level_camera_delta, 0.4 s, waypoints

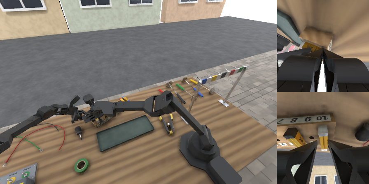R -270 618 489, -35 86 37, -73 0 -69, 24. L -311 629 500, 77 59 22, -51 39 77, 0. Camera 1478, 0 64 76, 100 0 0

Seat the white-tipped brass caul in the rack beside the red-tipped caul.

R500505500500500500500
